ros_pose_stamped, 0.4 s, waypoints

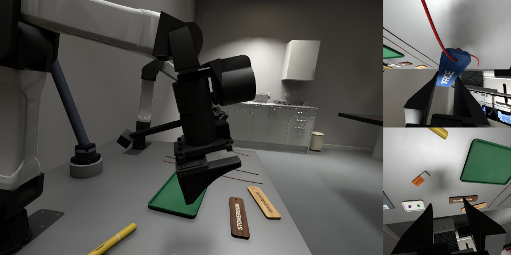R 389 -230 130, 23 18 -96, -25 96 12, 69. L 438 325 87, 52 -51 -68, 68 74 -4, 39. Camera 435 -555 317, -13 97 -21, 99 15 6
right_pose: {position: {x: 0.3889, y: -0.2297, z: 0.1302}, orientation: {x: -0.116, y: 0.982, z: 0.077, w: 0.124}}
right_gripper: {position: 0.0687}
left_pose: {position: {x: 0.4379, y: 0.3245, z: 0.0871}, orientation: {x: 0.326, y: 0.857, z: -0.160, w: 0.366}}
left_gripper: {position: 0.0389}

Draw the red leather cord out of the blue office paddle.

right_pose: {position: {x: 0.3836, y: -0.1854, z: 0.1411}, orientation: {x: -0.198, y: 0.947, z: 0.127, w: 0.219}}
right_gripper: {position: 0.0657}
left_pose: {position: {x: 0.4275, y: 0.3103, z: 0.1470}, orientation: {x: 0.300, y: 0.797, z: -0.206, w: 0.483}}
left_gripper: {position: 0.0289}
